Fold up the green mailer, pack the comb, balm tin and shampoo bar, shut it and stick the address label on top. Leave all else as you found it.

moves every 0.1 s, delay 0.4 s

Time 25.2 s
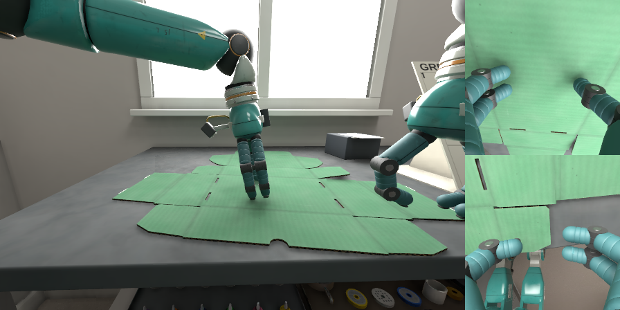C513 R560527296491600501599509488040t500471629i512528631m488528631e629461256 L515532329520598495511503599070t500544644i512457645m488457645e434466305

R498511501500500501500 Lt500500501
R496507501500500502500
R493507501i500501502
R491507502
R489507502i500501503m500501503
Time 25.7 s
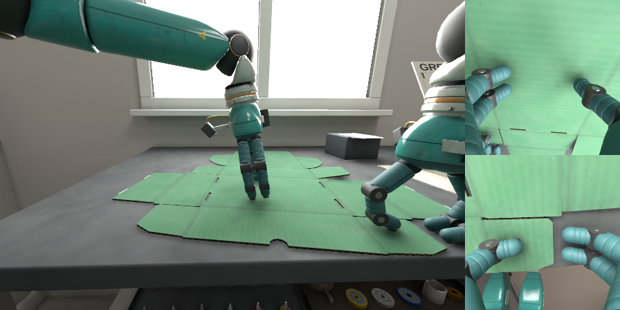C513 R559536297490600501599510489040t500471629i512527629m488527629e628466258 L515533329520598495511503599070t500544644i512457645m488457645e434466305

R489507502
R490505501 Li500509501
R491503501i500499503m500498503
R493499501500499505500i500497502
R495495501501499509500i500495502m500494502 Lt500501500
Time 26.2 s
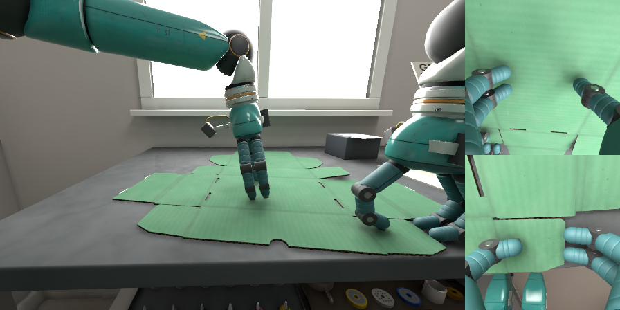C513 R555536297490600501599510489043t500471629i512530629m488530629e626467261 L515533329520598495511502599070t500544644i512457645m488457645e434466305

R496491501501500514500i500492500m500492500
R496489502502500515500i500491499m500490499
R496492502502500510500i500489497m500489497 Li500509502
R495496502501500505500i500488496m500488496
Ri500488496m500487495 Lt500501500
